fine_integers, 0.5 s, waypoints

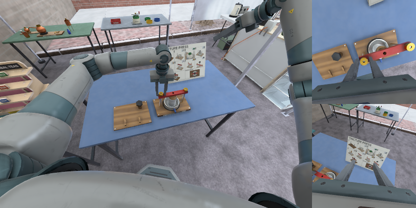R 841 -249 425, 55 45 -71, 63 -78 0, 71. L 601 52 162, 0 -1 -100, 24 -97 1, 39. Base. Camera 131 10 663, 60 10 -80, 16 -99 0
84070,-24924,42550,-25324,-8949,-10495,7127,60060,5231,16189,31136,3759,27,3949,0,0,0

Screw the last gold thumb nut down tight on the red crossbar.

84063,-24924,42528,-25331,-8954,-10494,7127,60017,5272,16145,23527,20772,48,3949,-2,-2,-1
